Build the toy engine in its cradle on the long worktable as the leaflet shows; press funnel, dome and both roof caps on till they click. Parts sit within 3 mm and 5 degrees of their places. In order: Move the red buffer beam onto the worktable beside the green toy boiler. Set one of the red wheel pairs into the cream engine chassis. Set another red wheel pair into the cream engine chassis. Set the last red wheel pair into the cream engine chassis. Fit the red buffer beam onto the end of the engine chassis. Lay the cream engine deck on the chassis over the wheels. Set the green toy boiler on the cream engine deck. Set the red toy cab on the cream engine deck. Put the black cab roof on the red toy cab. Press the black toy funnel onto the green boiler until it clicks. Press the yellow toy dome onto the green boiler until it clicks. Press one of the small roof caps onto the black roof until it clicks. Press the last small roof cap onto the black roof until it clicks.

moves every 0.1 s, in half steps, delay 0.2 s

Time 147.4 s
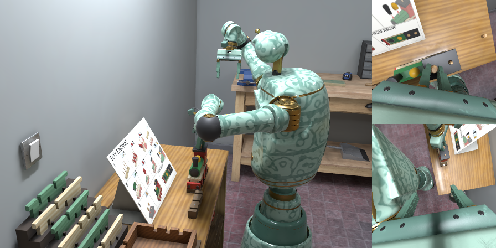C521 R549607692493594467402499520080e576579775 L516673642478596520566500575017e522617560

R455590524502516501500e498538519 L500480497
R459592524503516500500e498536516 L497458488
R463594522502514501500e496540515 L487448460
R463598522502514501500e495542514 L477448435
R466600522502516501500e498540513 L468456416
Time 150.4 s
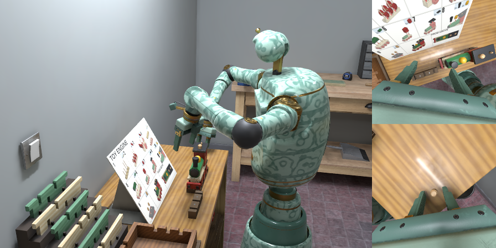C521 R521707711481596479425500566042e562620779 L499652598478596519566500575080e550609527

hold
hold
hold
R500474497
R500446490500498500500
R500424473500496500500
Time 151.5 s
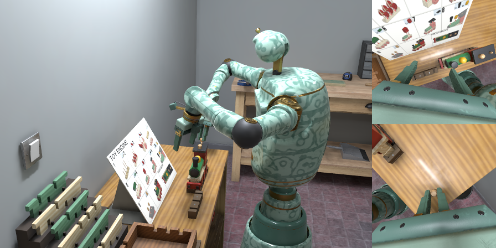C521 R520687702481596478422499563017e559610776 L499652598478596519566500575080e550609527

R499440412498490499500
R497444408498488499500
R497450405500488500500e446464422 Le501500498
R498456403499490502500e451466416
R498470403499488502500
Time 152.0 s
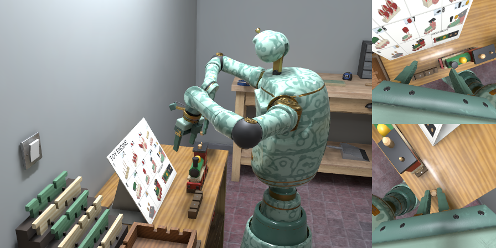C521 R520669678484596476417500555017e543600760 L499652598478596519566500575080e550609527

R500486410499488502500
R500506437497492500500
R498520466497494500500
R500518487
hold
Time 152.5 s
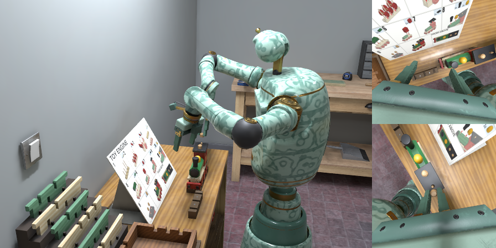C521 R519663654486596475411500547017e531595739 L499652598478596519566500575080e550609527

hold
hold
R502508501
R500514500499500502500
R500516500
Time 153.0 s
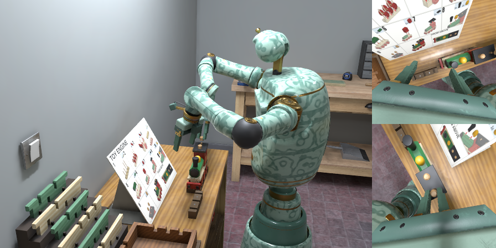C521 R519666653487596474411500545017e530597737 L499652598478596519566500575080e550609527

R500516500
R502516501
R502518501
R500518500
R500520500
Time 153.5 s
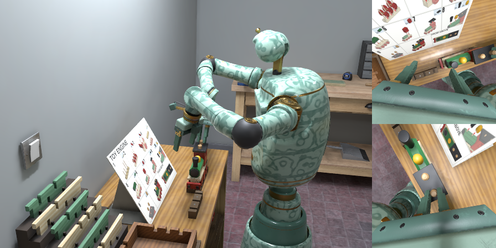C521 R519671653486595473411500545017e530600737 L499652598478596519566500575080e550609527

hold
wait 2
R502508501
R502502501
R500498500 L500498500
R500494500
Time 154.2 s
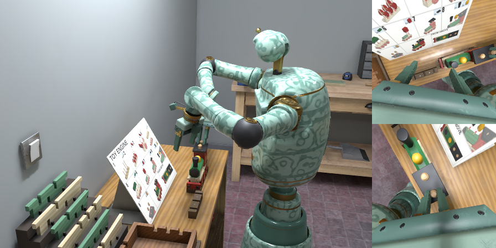C521 R519672652486595473411499545017e529601737 L499652598478596519566500575080e550609527

R502492501
hold
hold
R500496500
hold
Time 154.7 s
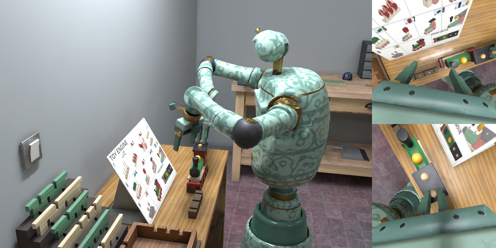C521 R519672653486595474411500545017e529601737 L499652598478596519566500575080e550609527

hold
R502500501
R502504501499500502514
hold
R501500498500500500500
hold
R500496500
R502476501
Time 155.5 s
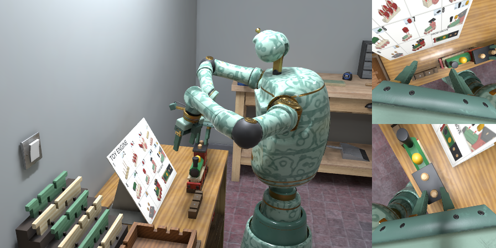C521 R519672653486595473411499545031e529601737 L499652598478596519566500575080e550609527

R502448501500500500539
R500422500
R500404500
R500398500
R500406500
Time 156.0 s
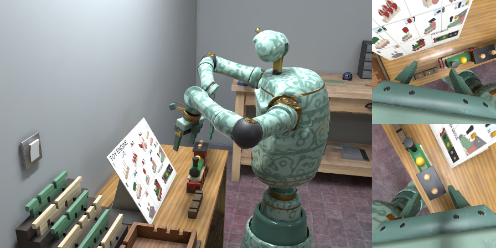C521 R519662653486595473411499545070e531595738 L499652598478596519566500575080e550609527

R501428498
R501450498
R500474500
hold
hold
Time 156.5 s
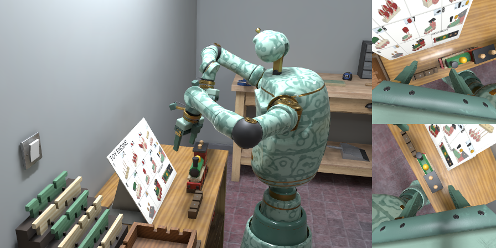C521 R519640653486595473411499545070e536584739 L499652598478596519566500575080e550609527

hold
hold
hold
hold
hold
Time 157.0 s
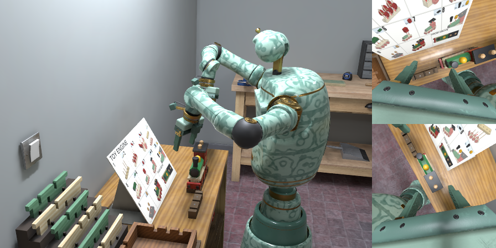C521 R519639653486595473411499545070e536584739 L499652598478596519566500575080e550609527

hold
hold
hold
hold
hold
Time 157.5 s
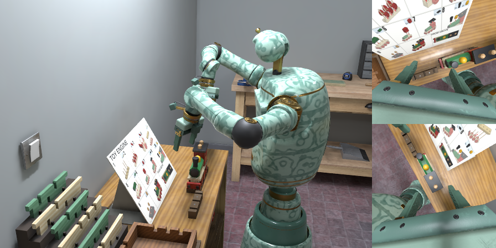C521 R519639653486595473411499545070e536584739 L499652598478596519566500575080e550609527

done
